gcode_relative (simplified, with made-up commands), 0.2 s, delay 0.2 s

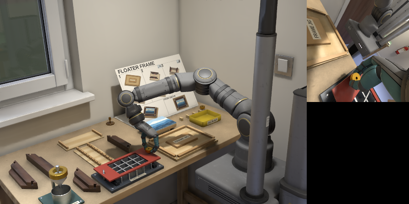R 378 226 64, 6 4 -100, -95 -32 -7, 19, tips 12 22 104, 18 52 105, 4 55 105. Base. Camera -613 993 749, 73 -58 -36, -64 -77 -4

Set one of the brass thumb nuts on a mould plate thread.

G91 G1 X-0.2 Y1.3 Z0.9 A-0.4 B0.0 C-19.8 S4.2
